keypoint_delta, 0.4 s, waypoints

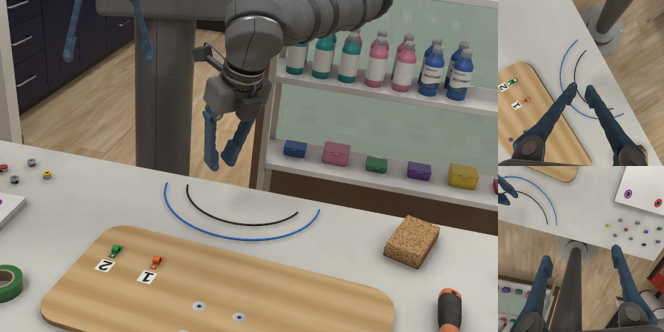R -220 341 990, 0 100 0, -98 0 -22, 124. L -7 467 868, -14 97 20, 81 -1 59, 18. Camera 583, 4 48 88, 100 -9 0

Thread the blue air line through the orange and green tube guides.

R500500500500500500500500500 L468580459456490514470490500
